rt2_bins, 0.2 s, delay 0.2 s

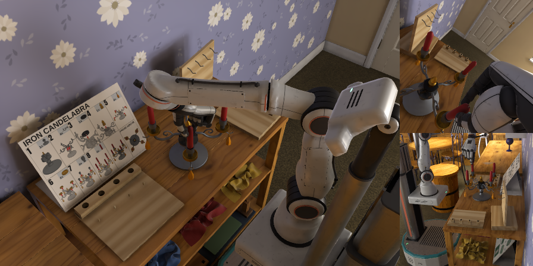R 462 94 290, 1 0 -100, -8 -100 0, 6, tips 22 46 177, 23 83 178, 9 64 89, -14 61 79, -31 59 72. Base. Camera -103 727 1154, 44 -53 -72, -76 -65 1

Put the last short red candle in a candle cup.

0 128 128 125 128 128 128 255 128 128 128 128 128 128 128 128 128 128 128 128 128 128 128 128 128 128
